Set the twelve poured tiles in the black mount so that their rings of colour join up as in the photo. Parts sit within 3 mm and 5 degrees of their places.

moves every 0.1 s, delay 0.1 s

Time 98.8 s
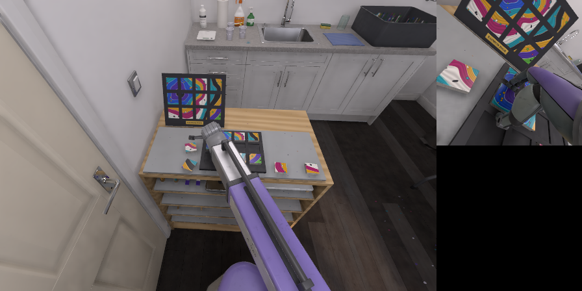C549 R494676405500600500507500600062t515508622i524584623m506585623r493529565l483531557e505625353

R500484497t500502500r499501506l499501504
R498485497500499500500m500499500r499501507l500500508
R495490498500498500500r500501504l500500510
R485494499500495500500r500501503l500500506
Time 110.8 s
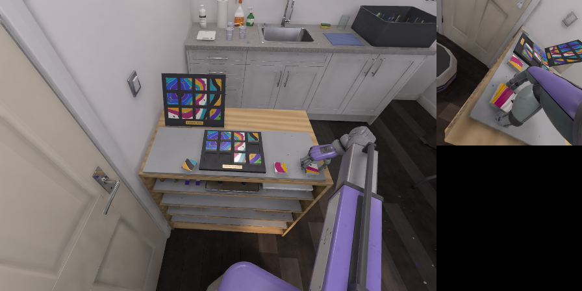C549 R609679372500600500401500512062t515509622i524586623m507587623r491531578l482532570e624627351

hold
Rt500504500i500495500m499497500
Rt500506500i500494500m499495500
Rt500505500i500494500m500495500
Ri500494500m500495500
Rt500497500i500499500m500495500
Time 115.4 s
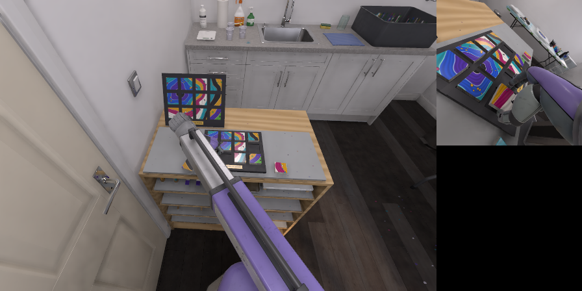C549 R493672387500600501600500494050t515514622i523579623m506579623r492528565l483531556e478621363

hold
hold
hold
R501503499
R502507500
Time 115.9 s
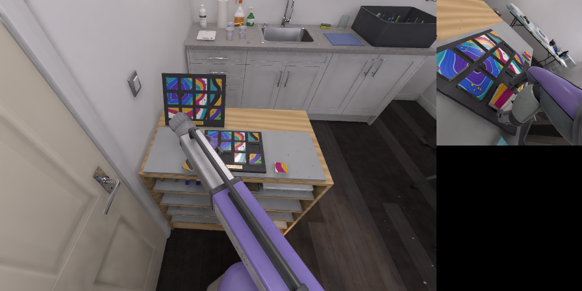C549 R493672388500600500600500493050t515514622i523579623m506579623r492528565l483531556e478621363

R502509500
R501509500
R500506499
R500503499
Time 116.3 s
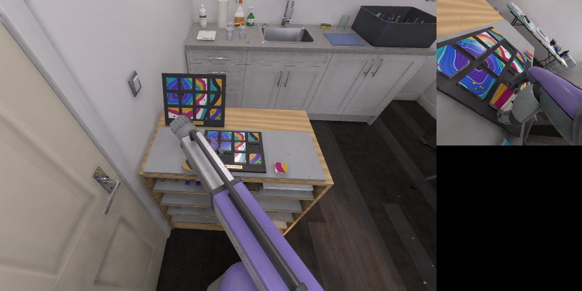C549 R493676388500600500600500493050t515514622i523579623m506579623r492528565l483531556e478624364

R501501499
hold
hold
Rt500508499i500495500m500496500r500500499
R500500500t499500500i500501500m500501500r500500501
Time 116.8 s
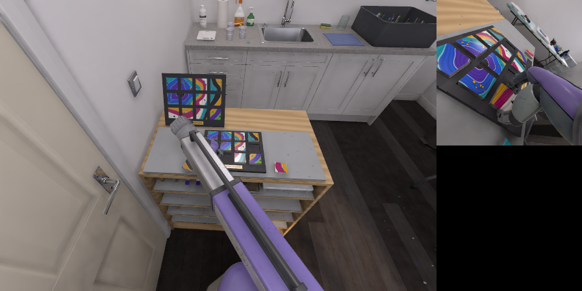C549 R493677388499600500600501493050t515513622i523579623m506579623r492528565l483531556e478625363

Rt500499500r499500500
Rm500501500r500500499
Rt500498500i500501500r500500499
Rm500501500
Rt500494500i500505500m500505500r500500501
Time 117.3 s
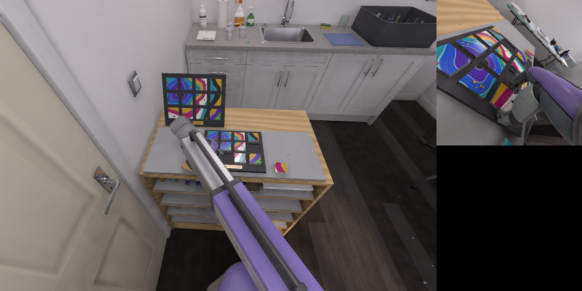C549 R493677388499600500600501493053t515513622i523581623m506581623r492528565l483531557e478625364

Rt500494500i500505500m500507500r500500504l500500502
Rt500494500m500507500r499502509l500500509
Rl500500506
R500497499m500501500r500501504l500500507
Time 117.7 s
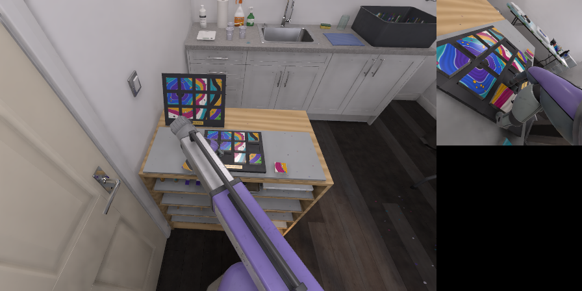C549 R493677388499600500600501493064t515507622i524586623m506588623r492529571l483531562e478625364

R500492499m500498500r500501503
R500486499t500501500r500501503
R501483499t500502500r500501503l500501503
R505484499t500503500
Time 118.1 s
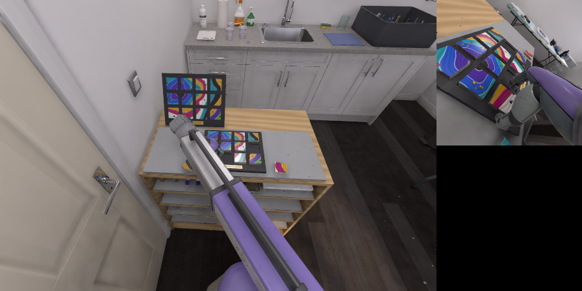C549 R493674388499600500600501494065t515506622i524586623m506587623r492531576l483531566e478623363

R512488498l499502504
R526493495500501500500l500501502
R544497491l500501502
R558499489500502500500
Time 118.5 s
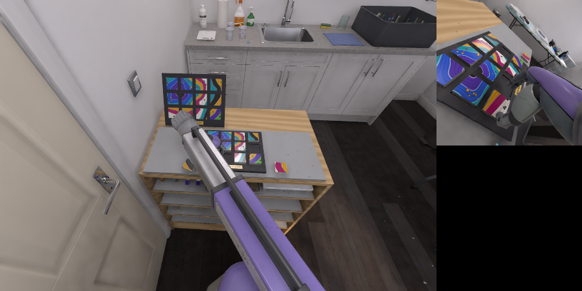C549 R497670387500600500600500493062t515509622i524586623m506586623r492531578l482532569e482619363

R563499488500502500500
R565499488500502499500l500500501
R565499487500502499500
R566499487500502499500
